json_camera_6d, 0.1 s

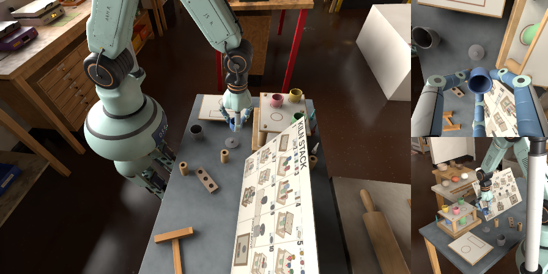R 110 -53 756, 8 65 76, 86 35 -39, 40, tips 0 -27 146, 25 15 146, -24 14 146. Base. Camera 705, -9 -64 -76
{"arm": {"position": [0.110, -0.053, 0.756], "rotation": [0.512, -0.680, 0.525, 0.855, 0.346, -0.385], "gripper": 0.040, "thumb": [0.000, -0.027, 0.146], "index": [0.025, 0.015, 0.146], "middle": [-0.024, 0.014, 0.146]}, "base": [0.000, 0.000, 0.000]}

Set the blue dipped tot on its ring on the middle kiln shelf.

{"arm": {"position": [0.149, -0.078, 0.744], "rotation": [0.512, -0.682, 0.522, 0.855, 0.346, -0.387], "gripper": 0.026, "thumb": [0.000, -0.018, 0.144], "index": [0.015, 0.008, 0.143], "middle": [-0.013, 0.008, 0.143]}, "base": [0.000, 0.000, 0.000]}
